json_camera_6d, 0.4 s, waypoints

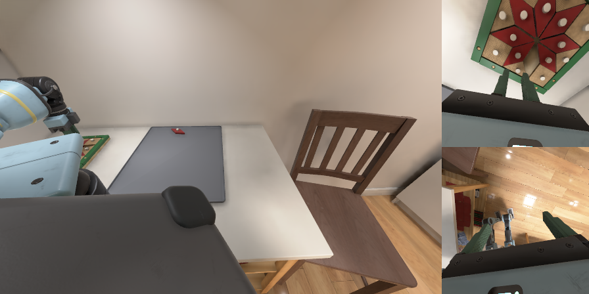R 348 235 -62, 0 80 61, 54 51 -67, 110. L -591 -26 606, 1 79 61, -40 -55 73, 27. Base. Head 57 37. Camera 425, 0 -80 -60
{"right": {"position": [0.348, 0.235, -0.062], "rotation": [0.841, -0.328, 0.430, 0.540, 0.509, -0.670], "gripper": 0.110}, "left": {"position": [-0.591, -0.026, 0.606], "rotation": [-0.915, 0.249, -0.319, -0.405, -0.553, 0.728], "gripper": 0.027}, "base": [0.000, 0.000, 0.000], "head": [0.999, 0.649]}

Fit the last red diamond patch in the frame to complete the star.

{"right": {"position": [0.348, 0.235, -0.062], "rotation": [0.841, -0.327, 0.430, 0.541, 0.509, -0.670], "gripper": 0.110}, "left": {"position": [-0.505, -0.056, 0.641], "rotation": [-1.000, -0.016, 0.025, 0.030, -0.605, 0.796], "gripper": 0.027}, "base": [0.000, 0.000, 0.000], "head": [0.999, 0.649]}
